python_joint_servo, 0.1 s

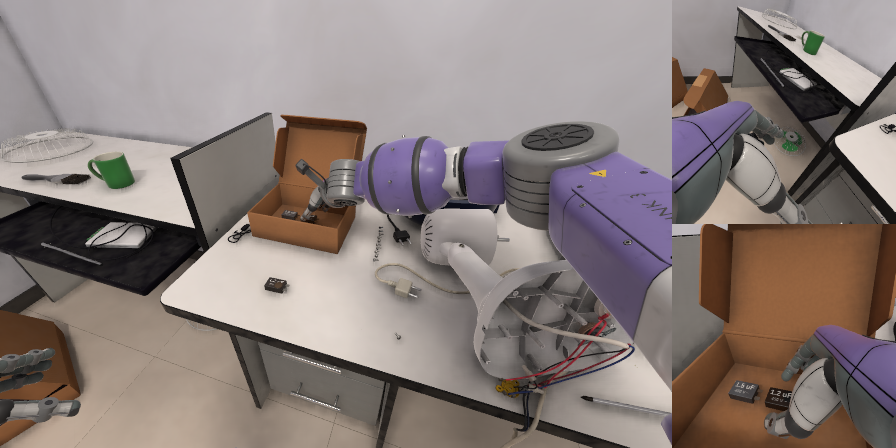R joints 129 42 -112 75 46 -40 121, 762 -252 46, 43 40 -81, 70 -72 2, 27, tips 15 18 124, 15 76 125, 6 43 75, -10 40 66. L joints 41 28 7 129 41 -77 65, 525 195 56, 28 -70 -65, -88 -46 12, 96, tips 15 12 123, 21 -106 124, 4 -106 125, -13 -107 122. Torso joints 250. Camera 210 -40 418, 73 -38 -58, -46 -89 0
right.servo_j([2.254, 0.726, -1.959, 1.301, 0.805, -0.690, 2.116])
right.gripper.move(0.027)
right.move_thumb(0.015, 0.018, 0.124)
right.move_index(0.015, 0.076, 0.125)
right.move_middle(0.006, 0.043, 0.075)
right.move_ring(-0.010, 0.040, 0.066)
left.servo_j([0.709, 0.496, 0.114, 2.252, 0.710, -1.335, 1.139])
left.gripper.move(0.096)
left.move_thumb(0.015, 0.012, 0.123)
left.move_index(0.021, -0.106, 0.124)
left.move_middle(0.004, -0.106, 0.125)
left.move_ring(-0.013, -0.107, 0.122)
torso.move(0.250)

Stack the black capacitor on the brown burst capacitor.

right.servo_j([2.214, 0.684, -1.953, 1.206, 0.819, -0.643, 2.091])
right.gripper.move(0.018)
right.move_thumb(0.016, 0.027, 0.123)
right.move_index(0.016, 0.067, 0.124)
right.move_middle(0.006, 0.043, 0.073)
right.move_ring(-0.010, 0.040, 0.065)
